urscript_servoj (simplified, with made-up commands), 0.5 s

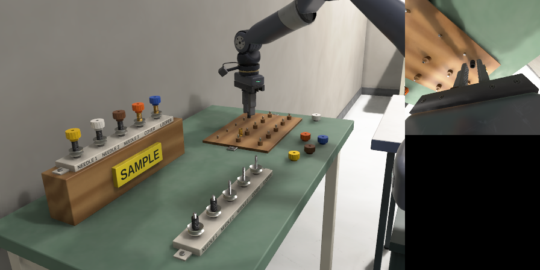R joints 19 64 50 0 66 -75, 639 -196 35, 0 0 -100, 83 -55 0, 22. Torso joints 529. Base. Camera 123 930 410, 50 -80 -35, -86 -51 -5
servoj([0.3265, 1.1146, 0.8707, -0.0025, 1.1514, -1.3124])
rq_move(203)
set_torso([0.529])
set_base([0.000, 0.000, 0.0000])

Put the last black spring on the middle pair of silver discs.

servoj([0.3264, 1.1255, 0.8669, -0.0026, 1.1447, -1.3122])
rq_move(238)
set_base([0.000, 0.000, 0.0001])
